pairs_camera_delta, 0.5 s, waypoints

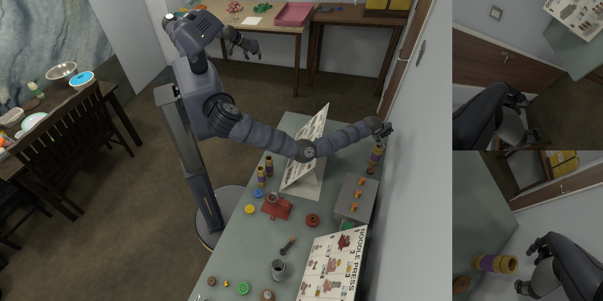R 724 -45 1217, 55 68 48, 39 -72 57, 33, tips 15 13 124, 15 80 126, 7 44 74, -10 40 66, -21 39 60. L 158 -532 1500, 25 28 93, -95 -10 29, 32, tips 15 -15 124, 15 -79 126, 6 -43 74, -10 -41 66, -22 -39 59. Base. Camera 1963, -15 -65 -74

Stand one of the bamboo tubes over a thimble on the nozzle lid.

R: position x=+3 y=+6 z=+8 rotation rx=+0.4 ry=+0.7 rz=-0.2 thumb thumb_x=+0 thumb_y=+0 thumb_z=+0 index index_x=+0 index_y=+0 index_z=+0 middle middle_x=+0 middle_y=+0 middle_z=+0 ring ring_x=+0 ring_y=+0 ring_z=+0 little little_x=+0 little_y=+0 little_z=-1 | L: position x=-1 y=+1 z=-1 grip=-1 thumb thumb_x=+0 thumb_y=+0 thumb_z=+0 index index_x=+0 index_y=+0 index_z=+0 middle middle_x=+0 middle_y=+0 middle_z=+0 ring ring_x=+0 ring_y=+0 ring_z=+0 little little_x=+0 little_y=+0 little_z=+0 | base forward=+0 left=+0 turn_left=+0.0
